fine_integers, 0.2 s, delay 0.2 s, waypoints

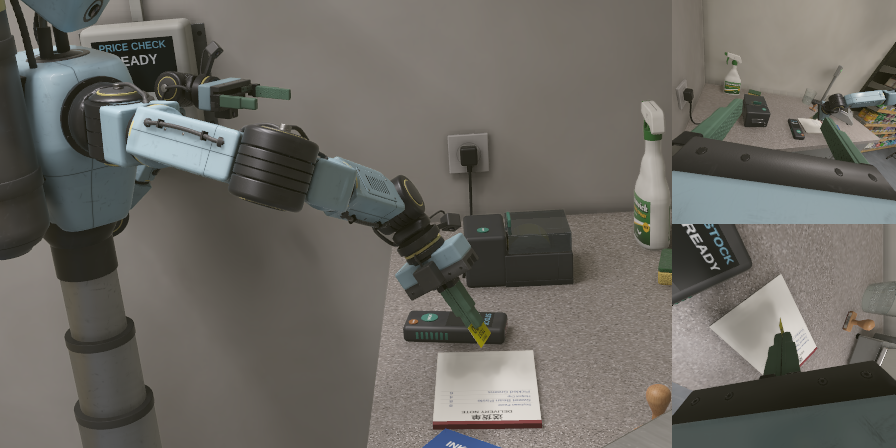R 392 -551 90, 28 -45 -85, 44 -72 53, 0. L 407 26 345, 48 -88 -7, -87 -48 10, 110. Camera -461 -1576 747, 49 80 -34, 83 -55 -10
39232,-55054,9032,24972,6949,2095,0,40668,2630,34496,16517,-8778,14538,11000

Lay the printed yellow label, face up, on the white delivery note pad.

37232,-58938,6995,25082,6713,1942,3,40667,2636,34499,16518,-8778,14545,11000
